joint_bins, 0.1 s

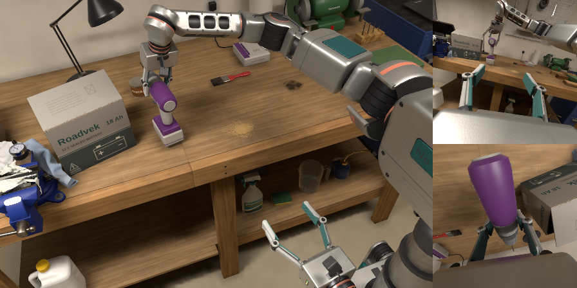R joints 115 65 -100 68 -141 117 -137, 587 -700 206, 17 -28 -94, 98 14 14, 54. L joints 40 29 -64 123 -114 20 -24, 400 -132 154, 12 -99 5, -99 -12 0, 100. Torso joints 327. Camera 667 284 886, -18 -69 -70, -94 32 -7

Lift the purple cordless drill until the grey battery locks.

127 129 128 129 128 127 129 80 128 128 128 128 128 128 128 177 128
